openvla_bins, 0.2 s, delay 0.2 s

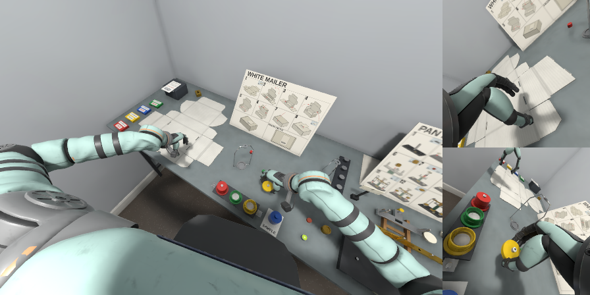R 182 149 586, -4 60 80, -49 -71 51, 36, tips 12 14 105, 18 63 106, 3 62 105. L -178 3 680, 2 58 82, -39 76 -53, 53, tips 12 -6 105, 18 -72 105, 3 -72 105. Base. Head 17 52. Camera 656, -2 -58 -82

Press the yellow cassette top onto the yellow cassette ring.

111 142 121 127 125 125 67 128 128 128 128 128 128 128 128 128 128 128 128 128 128 128 169 128 128 128 128 128 128 128 128 128 128 128 128 128 128
